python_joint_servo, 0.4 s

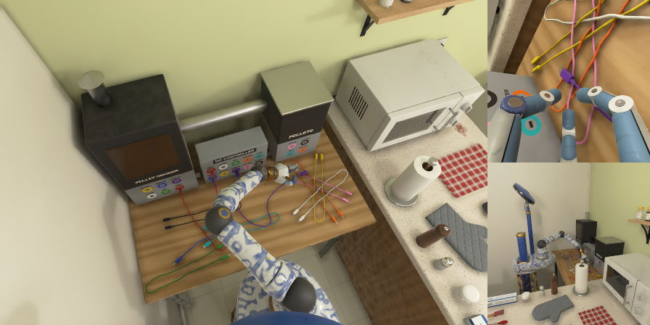R joints -35 76 -61 97 21 24 -108, 569 -238 57, 11 -75 -65, -9 64 -76, 24, tips 0 -19 147, 17 10 147, -18 10 146. Torso joints 588. Base. Camera 9 180 1335, 47 -15 -87, -32 -95 -1
arm.servo_j([-0.611, 1.323, -1.066, 1.694, 0.368, 0.423, -1.880])
arm.gripper.move(0.024)
arm.move_thumb(0.000, -0.019, 0.147)
arm.move_index(0.017, 0.010, 0.147)
arm.move_middle(-0.018, 0.010, 0.146)
torso.move(0.588)
base.move(0.000, 0.000, 0.000)

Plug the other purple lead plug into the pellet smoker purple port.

arm.servo_j([-0.540, 1.322, -1.038, 1.683, 0.353, 0.360, -1.910])
arm.gripper.move(0.018)
arm.move_thumb(0.000, -0.017, 0.146)
arm.move_index(0.016, 0.009, 0.147)
arm.move_middle(-0.015, 0.009, 0.147)
